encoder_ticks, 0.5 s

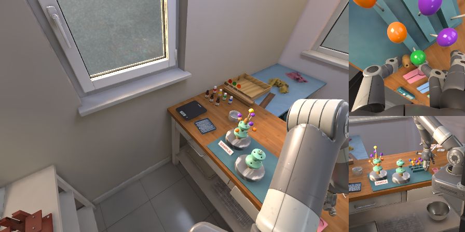R joints 0 51 -43 112 43 43 -11, 477 -295 46, 1 -5 -100, 24 -97 5, 20, tips 0 -23 175, 30 112 167, 0 20 178, -30 110 169. Torso joints 899. Base. Camera 16 188 871, 66 28 -70, 39 -92 0
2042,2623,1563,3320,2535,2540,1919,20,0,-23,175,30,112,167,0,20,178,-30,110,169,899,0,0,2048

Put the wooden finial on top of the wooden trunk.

2030,2603,1545,3323,2507,2560,1930,5,0,-15,172,30,99,175,0,6,172,-30,100,174,899,0,0,2048
